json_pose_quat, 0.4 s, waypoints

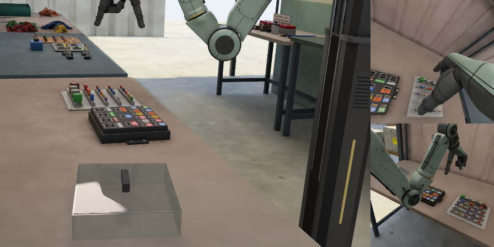R 600 4 1129, 0 0 -100, 100 1 0, 80, tips 20 -13 148, 20 120 150, 8 53 90, -14 48 80. Base. Camera 415 1462 1269, -2 -96 -29, -100 1 6
{"arm": {"position": [0.600, 0.004, 1.129], "rotation": [0.001, 0.703, 0.711, -0.001], "gripper": 0.080, "thumb": [0.020, -0.013, 0.148], "index": [0.020, 0.120, 0.150], "middle": [0.008, 0.053, 0.090], "ring": [-0.014, 0.048, 0.080]}, "base": [0.000, 0.000, 0.000]}

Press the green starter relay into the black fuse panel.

{"arm": {"position": [0.643, -0.058, 1.114], "rotation": [0.000, 0.629, 0.777, -0.003], "gripper": 0.061, "thumb": [0.020, 0.003, 0.148], "index": [0.020, 0.110, 0.150]}}
